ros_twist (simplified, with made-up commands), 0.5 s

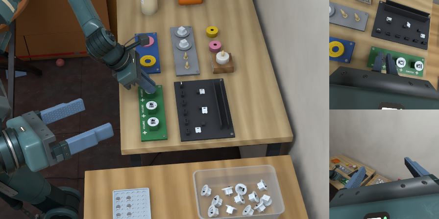R 401 -185 1280, 81 58 -7, 56 -74 37, 110. L 427 307 851, 57 10 -82, 18 -98 0, 12. Base. Camera 592 -748 1946, -8 66 -75, 100 9 -3

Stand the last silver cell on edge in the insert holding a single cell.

right_twist: {linear: {x: 0.000, y: 0.000, z: 0.000}, angular: {x: 0.00, y: 0.00, z: 0.00}}
right_gripper: {position: 0.110}
left_twist: {linear: {x: 0.013, y: 0.007, z: 0.016}, angular: {x: 0.00, y: 0.00, z: -0.23}}
left_gripper: {position: 0.012}
cmd_vel: {linear: {x: 0.000, y: 0.000}, angular: {z: 0.000}}
